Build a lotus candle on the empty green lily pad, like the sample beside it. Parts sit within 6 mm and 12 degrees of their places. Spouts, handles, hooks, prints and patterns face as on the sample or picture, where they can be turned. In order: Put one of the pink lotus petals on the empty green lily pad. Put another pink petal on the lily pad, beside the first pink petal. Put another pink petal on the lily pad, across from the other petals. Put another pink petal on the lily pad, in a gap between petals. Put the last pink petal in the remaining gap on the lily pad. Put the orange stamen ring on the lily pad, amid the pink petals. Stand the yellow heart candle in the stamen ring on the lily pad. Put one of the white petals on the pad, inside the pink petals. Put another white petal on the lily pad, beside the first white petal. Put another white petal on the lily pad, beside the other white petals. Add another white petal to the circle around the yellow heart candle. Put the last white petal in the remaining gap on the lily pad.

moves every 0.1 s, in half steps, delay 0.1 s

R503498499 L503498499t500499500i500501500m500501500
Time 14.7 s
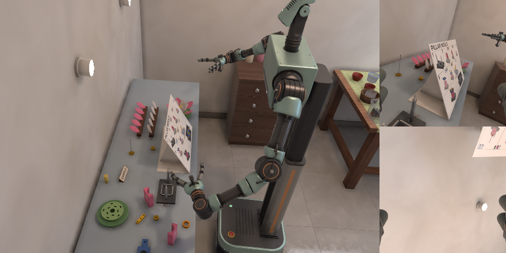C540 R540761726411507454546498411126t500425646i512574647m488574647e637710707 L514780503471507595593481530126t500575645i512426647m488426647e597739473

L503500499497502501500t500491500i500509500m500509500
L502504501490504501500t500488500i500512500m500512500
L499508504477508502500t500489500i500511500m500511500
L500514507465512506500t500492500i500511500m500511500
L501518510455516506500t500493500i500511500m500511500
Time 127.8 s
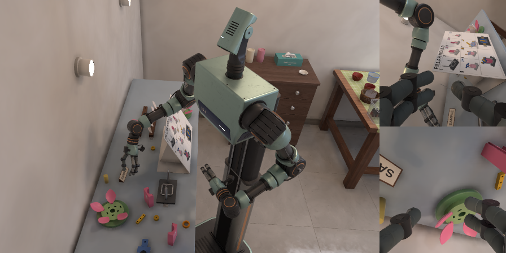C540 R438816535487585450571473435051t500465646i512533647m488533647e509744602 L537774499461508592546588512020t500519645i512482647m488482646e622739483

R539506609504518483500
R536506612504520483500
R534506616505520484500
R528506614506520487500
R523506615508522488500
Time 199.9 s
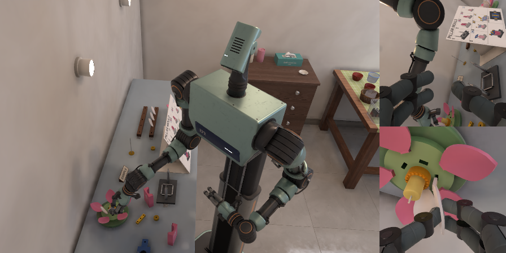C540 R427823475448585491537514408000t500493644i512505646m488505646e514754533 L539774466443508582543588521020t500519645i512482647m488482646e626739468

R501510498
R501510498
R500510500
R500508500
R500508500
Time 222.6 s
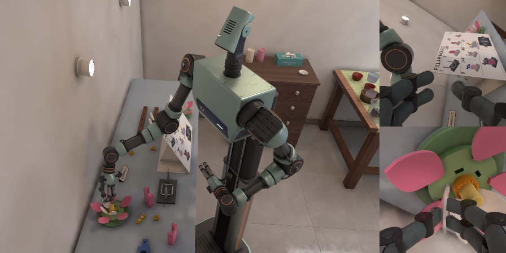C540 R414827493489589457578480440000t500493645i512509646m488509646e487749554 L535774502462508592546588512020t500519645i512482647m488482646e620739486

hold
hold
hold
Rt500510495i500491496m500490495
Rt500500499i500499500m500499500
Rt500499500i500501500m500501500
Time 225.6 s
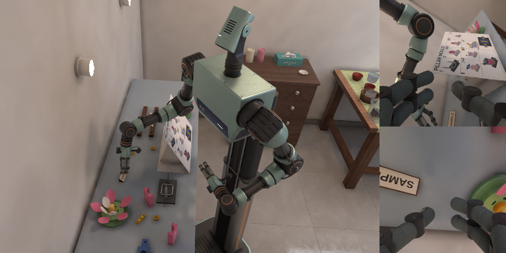C540 R431818537487595471533477409018t500482646i512517647m488517647e505749595 L535774502462508592546588512020t500519645i512482647m488482646e620739486

R545508611509542487500
R546510612510542485500
R545508613510544485500
R542506611512544486500
R540506610512546486500
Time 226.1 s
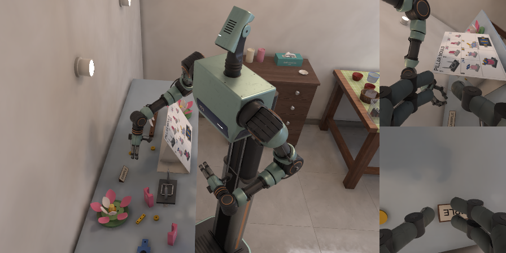C540 R443821568491598484491483402018t500482646i512517647m488517647e508733620 L535774502462508592546588512020t500519645i512482647m488482646e620739486

R538506613513548487500
R531504613515550488500
R525502615515552488500
R516498618518556488500
R507494614519556489500
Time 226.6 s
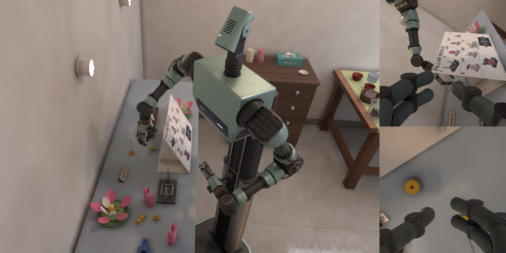C540 R452822596498600497452497412018t500482646i512517647m488517647e503712635 L535774502462508592546588512020t500519645i512482647m488482646e620739486

R498490613521558490500
R493488605522556493500
R489484605522558493500
R486480601523558494500
R488474595522556495500
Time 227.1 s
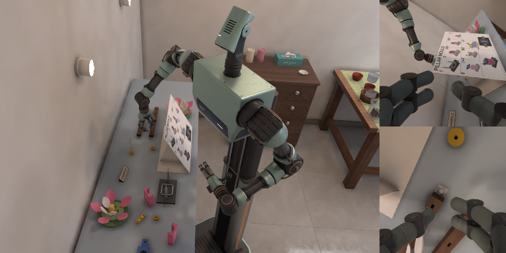C540 R453821627510599513415515449018t500482646i512517647m488517647e494702637 L535774502462508592546588512020t500519645i512482647m488482646e620739486

R489470586520552499500
R491468573517546499500
R494472556514536500500
R501498532509518501500
R503522514504506501500
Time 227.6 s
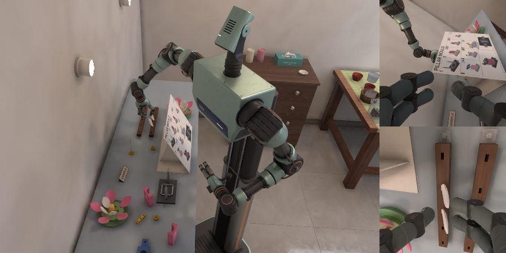C540 R450813652522595522403523501018t500482646i512517647m488517647e489698637 L535774502462508592546588512020t500519645i512482647m488482646e621739485

R505530503
R504524501500500500500
R503514499
R501506498
hold
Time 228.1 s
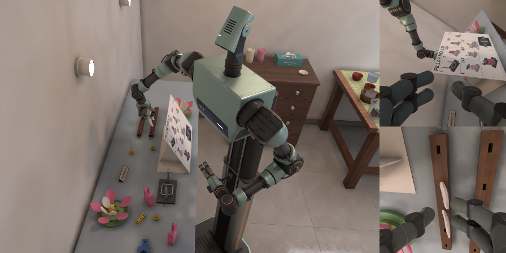C540 R450819654523595523403523504018t500482646i512517647m488517647e493708634 L535774502462508592546588512020t500519645i512482647m488482646e621739485

hold
hold
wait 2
R502498497
hold
hold
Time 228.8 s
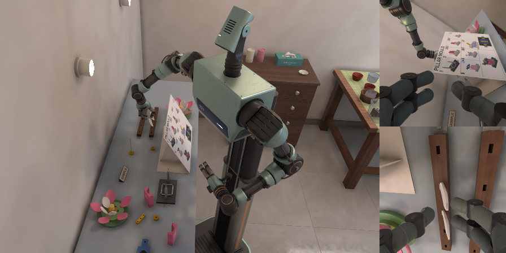C540 R450820654523595523403523504018t500482646i512517647m488517647e493709634 L535774502462508592546588512020t500519645i512482647m488482646e621739485

hold
R499510502502498501500
R498524503
R502530504502498501500
R504526505
R505522503
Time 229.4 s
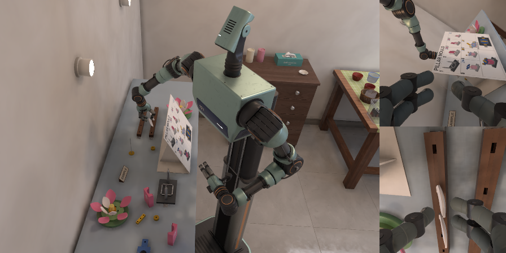C540 R450825655522594524403522503018t500482646i512517647m488517647e495715631 L535774502462508592546588512020t500519645i512482647m488482646e621739485

R504520501
R504514501
R504510501
hold
R501500498
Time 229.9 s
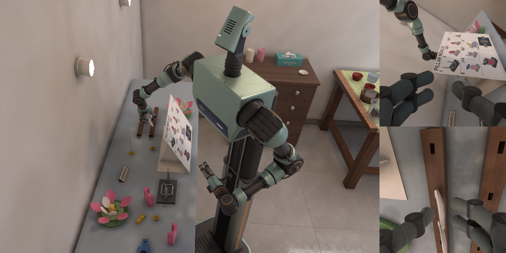C540 R451830656522594524403522503018t500482646i512517647m488517647e495720627 L535774502462508592546588512020t500519645i512482647m488482646e621739485

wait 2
Rt500504500i500495500m500496500
Rt500505500i500494500m500495500
Rt500505500i500494500m500495500
Rt500505500i500494500m500495500
Rt500505500i500494500m500495500
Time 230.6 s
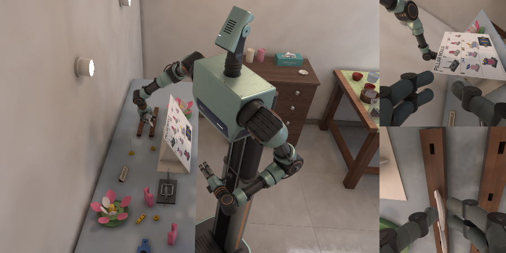C540 R451830656522594524402522503008t500487645i512512647m488513647e495721627 L535774502462508592546588512020t500519645i512482647m488482646e621739486

Rt500505500i500494500m500495500
Rt500505500i500495499m500495500
Rt500501500i500498499m500499500
Rt500508496i500493496m500494497
Rt500516491i500486493m500488494
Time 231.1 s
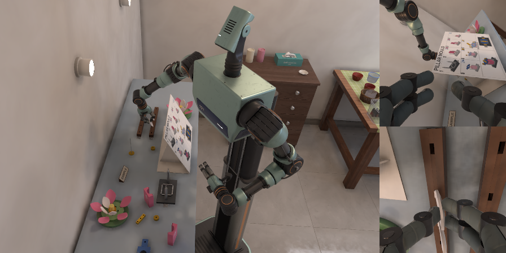C540 R451830656522594524402522503000t500491646i512507647m488508647e495721627 L535774502462508592546588512020t500519645i512482647m488482646e621739486

Rt500522487i500482491m500483491
R501490498m500484492
R501482498
R500476500
R501472498
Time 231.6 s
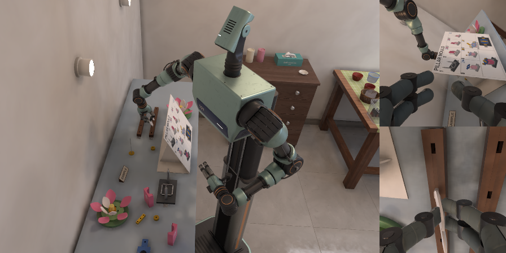C540 R451828656522594525402522503000t500493644i512505646m488506646e495719629 L535774502462508592546588512020t500519645i512482647m488482646e621739486

R503468478500506500500
R505466453502512501500
R511464421503520502500
R516464396502526504500
R517464382501528506500
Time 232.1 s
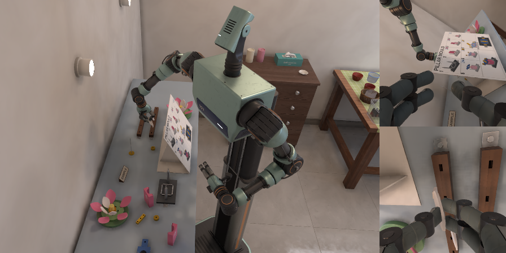C540 R452819644523594524403520514000t500493644i512505646m488506646e495708634 L535774503462508592546588512020t500519645i512482647m488482646e621739485

R518466381501530506500
R519466379500532507500
R522468383498532506500
R521470380498532506500
R522470378497534508500
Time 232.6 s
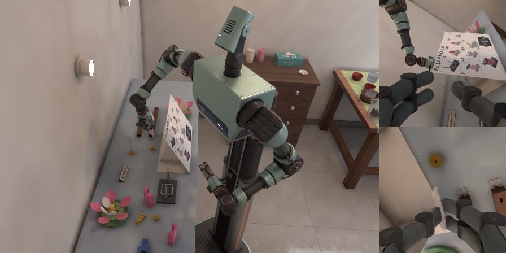C540 R457811612523596518409514540000t500493644i512505646m488506646e491701636 L535774502462508592546588512020t500519645i512482647m488482646e620739486

R520470382497534508500
R517472382496536507500
R509478377494542506500
R499484377492544505500
R486488379492546505500
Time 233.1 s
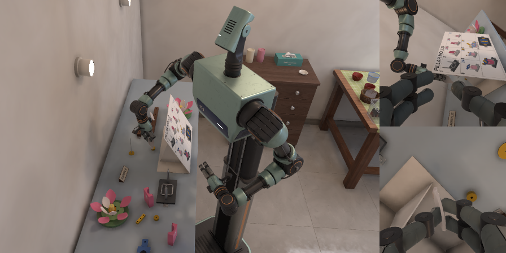C540 R461804579521598506428511568000t500493644i512505646m488506646e499717631 L535774502462508592546588512020t500519645i512482647m488482646e620739486

R473494380492548502500
R463500380494548498500
R457504383494548498500
R455508387497546498500
R450510386497546498500
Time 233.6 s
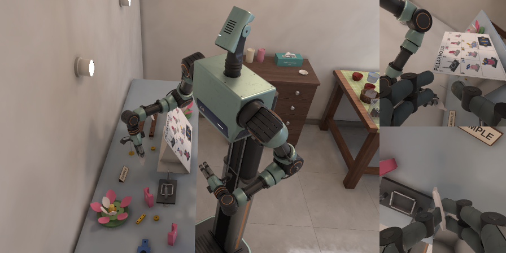C540 R451804547520598491464516592000t500493644i512505646m488506646e504744603 L535774502462508592546588512020t500519645i512482647m488482646e620739486

R449510388498544496500
R449512392498544496500
R447512391499544494500
R447514391501542496500
R450514398501540496500
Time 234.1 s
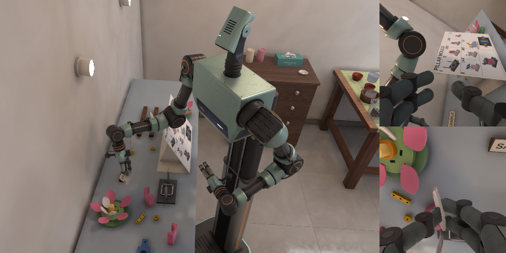C540 R438807520520596482502518598000t500493644i512505646m488506646e495752570 L535774502462508592546588512020t500519645i512482647m488482646e620739486

R453516404501538496500
R463518425499530497500
R476520446500522500500
R489532473500512500500
R498542496
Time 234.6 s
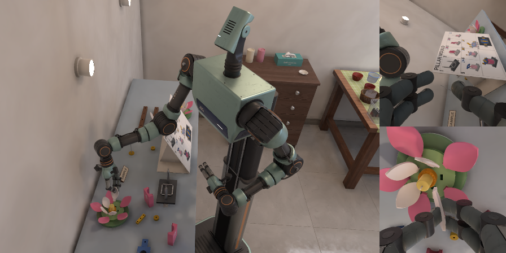C540 R426813496518596477533516593000t500493644i512505646m488506646e485747550 L534774502462508592546588512020t500519645i512482647m488482646e620739486

R502538504
R502528504
R502516501
R500506500
hold
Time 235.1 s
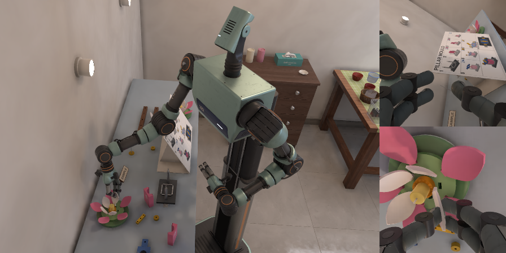C540 R426821496518596477533516593000t500493644i512505646m488506646e483746548 L535774502462508592546588512020t500519645i512482647m488482646e621739486

hold
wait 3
R502498504
hold
hold
hold
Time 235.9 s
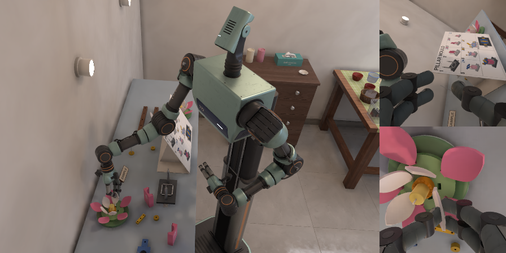C540 R426821496517596477533516593000t500493644i512505646m488506646e483746548 L535774502462508592546588512020t500519645i512482647m488482646e621739486

R503502499508498498500
R501506498514496497500
R502506497
R503508499503500499500
R503510502
R502510501
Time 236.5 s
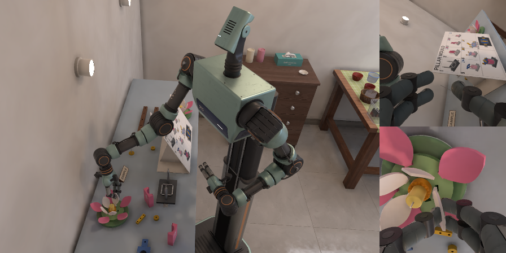C540 R426823496519597483532510594000t500493644i512505646m488506646e481744545 L534774502462508592546588512020t500519645i512482647m488482646e620739486

R502510501
R502508501
R500508500
R500508500
hold
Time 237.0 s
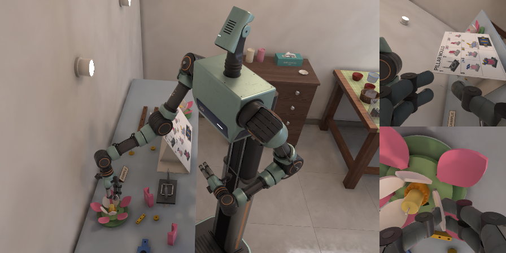C540 R426826496519597483532510594000t500493644i512505646m488506646e479743544 L535774502462508592546588512020t500519645i512482647m488482646e621739486

hold
hold
Rt500510495i500491496m500492497
Rt500501500i500499500m500499500
Rt500499500i500501500m500501500
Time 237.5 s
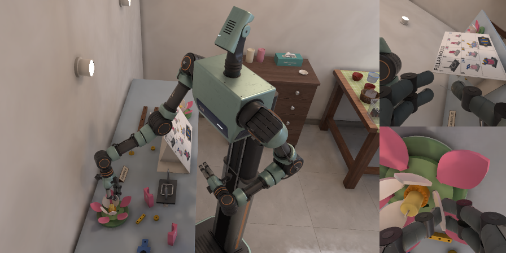C540 R426827496519597483532510594000t500493644i512505646m488506646e479742544 L535774502462508592546588512020t500519645i512482647m488482646e621739486

Rt500498500i500503500m500503500
Rt500497499i500504499m500504499
Rt500492500i500510500m500508500
Rt500491500
Rt500494501m500506501
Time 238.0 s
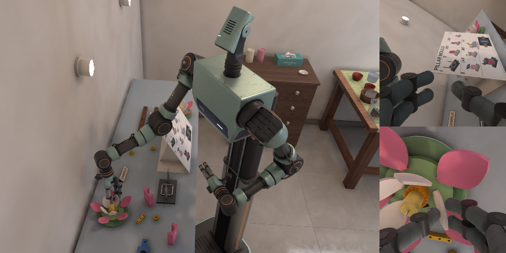C540 R426827496519597483532510594008t500487645i512512646m488512646e479742544 L535774502462508592546588512020t500519645i512482647m488482646e621739486

hold
Rt500499500i500501500
Rt500499500
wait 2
R499482504
R497466505
R496452507
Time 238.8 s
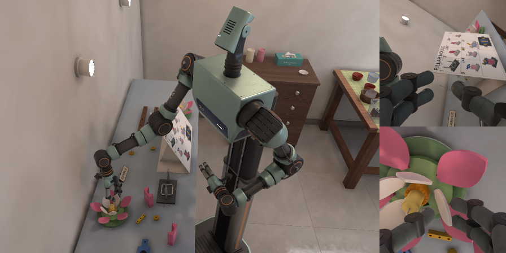C540 R426825496519597483532510594018t500482645i512517647m488517647e480743544 L535774502462508592546588512020t500519645i512482647m488482646e621739486

R494444513500498500500
R500446536500490500500
R509450563497480501500
R519462591496472499500
R528470611496466499500
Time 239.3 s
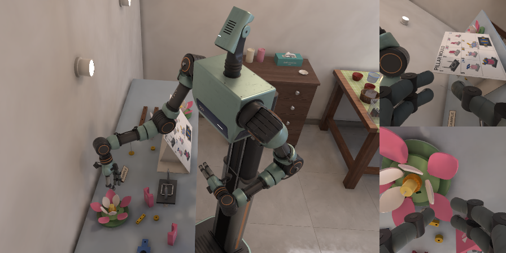C540 R426812506520597484522511597018t500482645i512517647m488517647e483747552 L535774502462508592546588512020t500519645i512482647m488482646e621739486

R532476619496464499500
R534480620497464501500
R534484616498464499500
R534488616499464497500
R533488617501462498500
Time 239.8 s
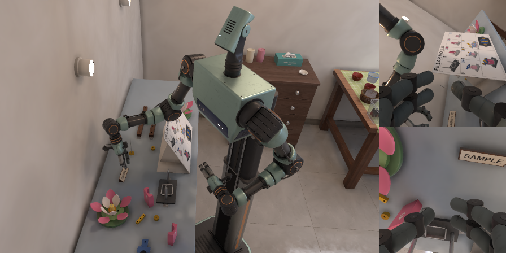C540 R435806538524596489489514598018t500482645i512517647m488517647e490749579 L535774502462508592546588512020t500519645i512482647m488482646e620739486

R532490616501462498500
R530492618502462497500
R530492618502462494500
R529494617503462495500
R525496619503462495500
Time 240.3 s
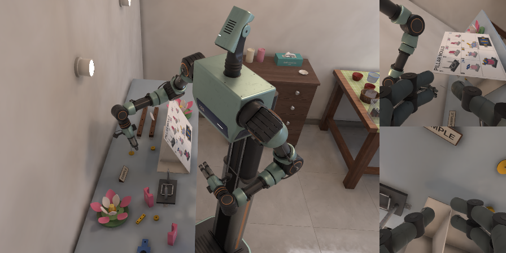C540 R443804570529596500456514589018t500482645i512517647m488517647e492737609 L535774502462508592546588512020t500519645i512482647m488482646e620739486

R521500621504460493500
R517502621504460493500
R513506619504462493500
R509508621504462493500
R506508619504460493500
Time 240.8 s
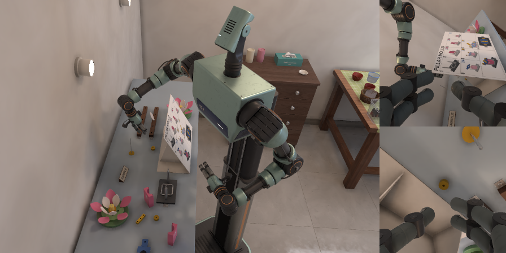C540 R448805603532594514428514568018t500482645i512517647m488517647e491717628 L535774502462508592546588512020t500519645i512482647m488482646e620739486

R506510619504460493500
R504510618504462493500
R503510619504462493500
R502510621503460495500
R504510618502462494500
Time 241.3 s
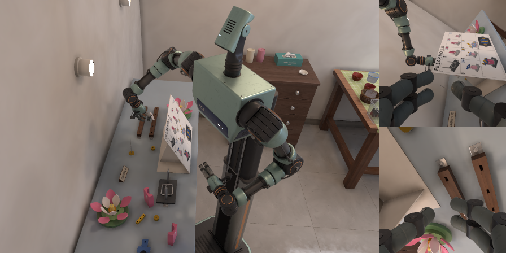C540 R449808633531591527411518541018t500482645i512517647m488517647e489704634 L535774502462508592546588512020t500519645i512482647m488482646e620739486

R504510615502462494500
R505510613503462495500
R505510591502468497500
R504512570502476497500
R505522539501486498500
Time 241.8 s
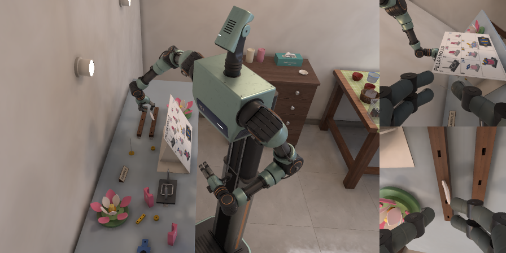C540 R449812663524589538403522510018t500482645i512517647m488517647e491702636 L535774502462508592546588512020t500519645i512482647m488482646e621739485

R505532518
R502530504
R502522501502500501500
R503514499
R503506499
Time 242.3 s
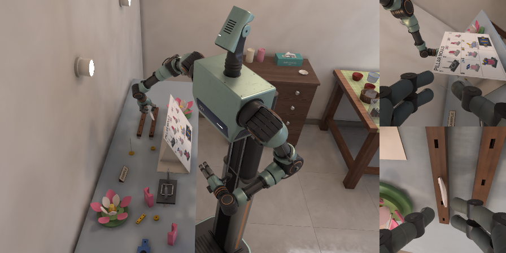C540 R450819669523589539403523504018t500482645i512517647m488517647e494713632 L535774502462508592546588512020t500519645i512482647m488482646e621739485

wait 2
R501498498
hold
R503506499
R503518502502496501500
R504528505503496502500
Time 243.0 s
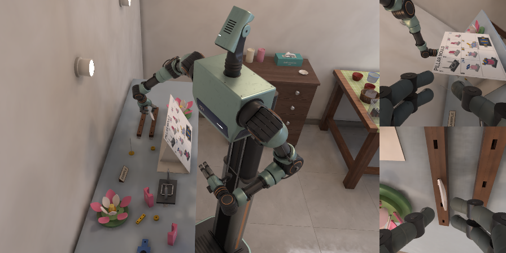C540 R450821670522589540403523504018t500482645i512517647m488517647e494715631 L535774502462508592546588512020t500519645i512482647m488482646e621739485

R506528506
R506524506
R504518505
R504516505
R502510504
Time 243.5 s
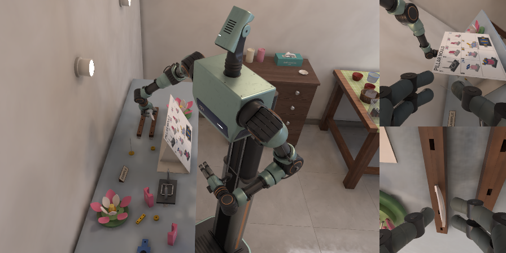C540 R451828672521589541402522503018t500482645i512517647m488517647e494722625 L535774502462508592546588512020t500519645i512482647m488482646e621739485

R504506501
hold
hold
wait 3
R499496497
hold
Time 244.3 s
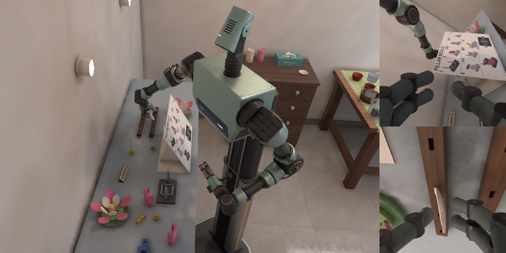C540 R452830672521589541402522503018t500482645i512517647m488517647e493724624 L535774502462508592546588512020t500519645i512482647m488482646e621739485

hold
R501498498
hold
Rt500504500i500496500m500496500
Ri500495500m500495500
Rt500504500i500495500m500495500
Rt500504500i500495500m500495500
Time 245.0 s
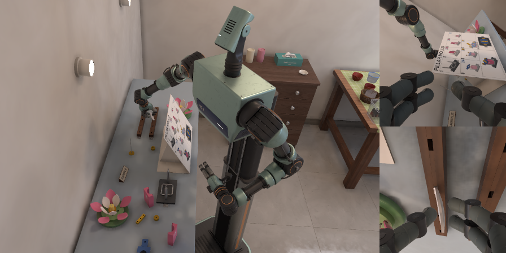C540 R451830672521589541402522503011t500485645i512514647m488513647e493724624 L535774502462508592546588512020t500519645i512482647m488482646e621739485

Rt500504500i500495500m500495500
Rt500504500i500495500m500495500
Rt500504500i500494500m500495500
Rt500504500i500495500m500495500
Rt500501500i500499500m500499500
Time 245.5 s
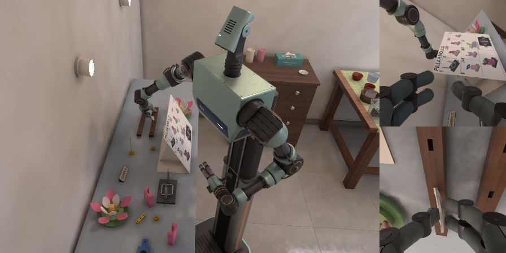C540 R451830672521589541402522503000t500490645i512507647m488507647e493724624 L535774502462508592546588512020t500519645i512482647m488482646e621739485

Rt500508496i500494497m500493497
Rt500516491i500488493m500487493
Rt500522487i500484491m500482490
hold
R499488497i500484492
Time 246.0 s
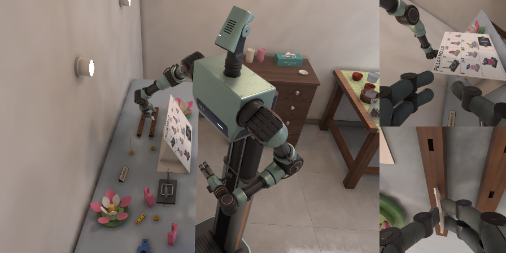C540 R452830672521589541402522503000t500492644i512505646m488505646e493724623 L535774502462508592546588512020t500519645i512482647m488482646e621739485

R499480497
R500476500
R501474498
R501472484499490494500
R499472461498478489500
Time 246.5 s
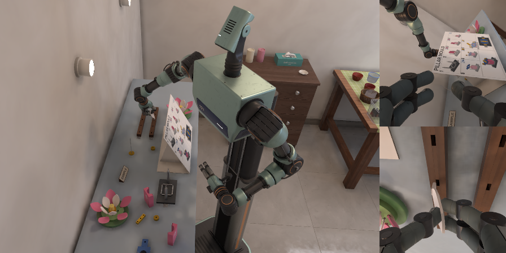C540 R451825672521589542402522502000t500492644i512505646m488505646e494720627 L535774502462508592546588512020t500519645i512482647m488482646e621739485

R501472433497464483500
R501472410494452480500
R504476395493444478500
R504478388492442480500
R507484383490442482500
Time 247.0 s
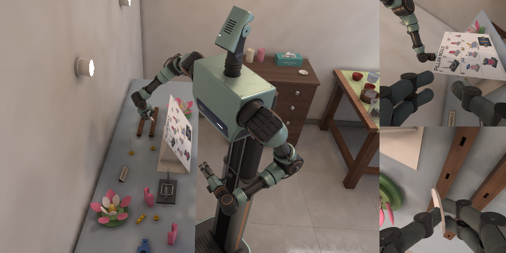C540 R451819650517587545415537462000t500492644i512505646m488505646e497712633 L535774502462508592546588512020t500519645i512482647m488482646e621739485

R507490380488442482500
R506494377487442484500
R504494376487442487500
R502492380486444488500
R498492379487446491500
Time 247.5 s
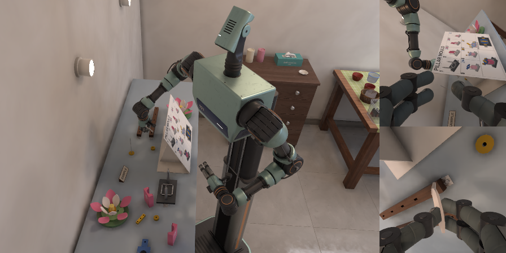C540 R452817621507590543449540424000t500493644i512505646m488505646e503718631 L535774502462508592546588512020t500519645i512482647m488482646e620739486

R493492379486446493500
R489492378486446493500
R487490381486448496500
R486490383487448498500
R487490381486448500500
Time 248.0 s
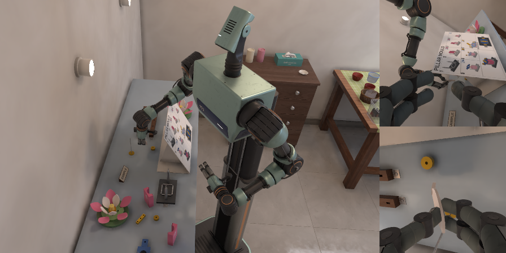C540 R449814586493595529500529404000t500493644i512505646m488505646e512735618 L535774502462508592546588512020t500519645i512482647m488482646e620739486

R488490382484448502500
R491488382484448502500
R492486380486448503500
R493486383485448505500
R493486383485448505500
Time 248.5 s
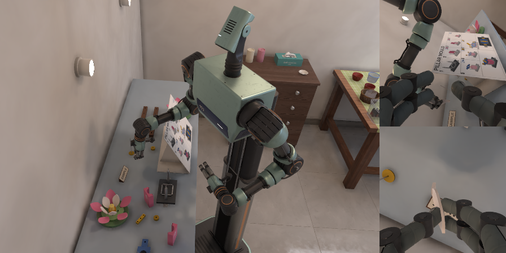C540 R445811553481598510545517412000t500493644i512505646m488505646e520749596 L535774502462508592546588512020t500519645i512482647m488482646e620739486

R491486382484448506500
R492488385486448507500
R490490384486448507500
R490490381486446507500
R487492381486446507500
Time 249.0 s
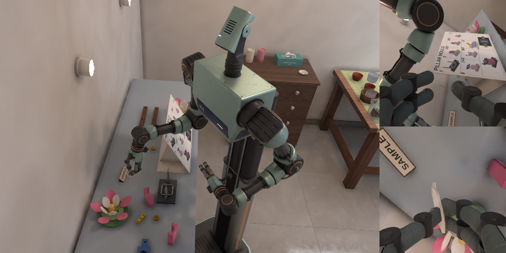C540 R442808520476596486581511442000t500493644i512505646m488505646e524754572 L535774502462508592546588512020t500519645i512482647m488482646e620739486

R483496386486446507500
R479502390486444510500
R474510394486446510500
R473520420489454510500
R473530449493466507500
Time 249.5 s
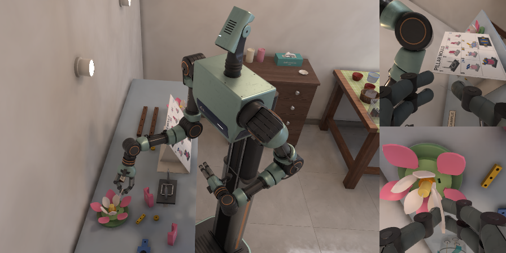C540 R436809490482592464598514486000t500493644i512505646m488505646e516754554 L535774502462508592546588512020t500519645i512482647m488482646e620739486

R484540480495482504500
R497544498
R504538505
R503526502
R502514501
